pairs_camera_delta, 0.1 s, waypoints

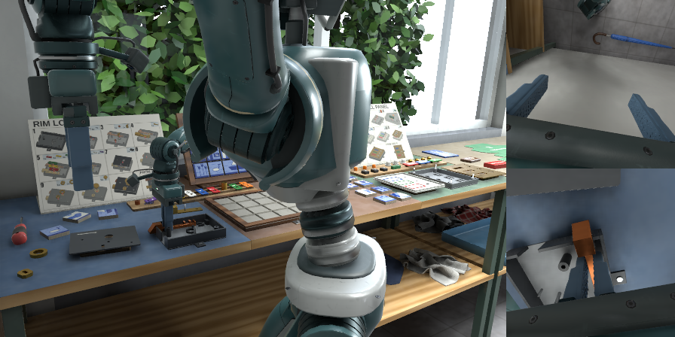R -231 154 1118, -2 97 24, -50 -22 84, 9. L -219 -1 523, -1 97 25, 43 23 -87, 110. Base. Camera 452, 2 -97 -25

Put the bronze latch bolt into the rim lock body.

R: position x=-1 y=+3 z=+0 rotation rx=-0.2 ry=-0.2 rz=+0.5 grip=-9 | L: position x=+0 y=+0 z=+0 | base forward=+0 left=+0 turn_left=+0.0
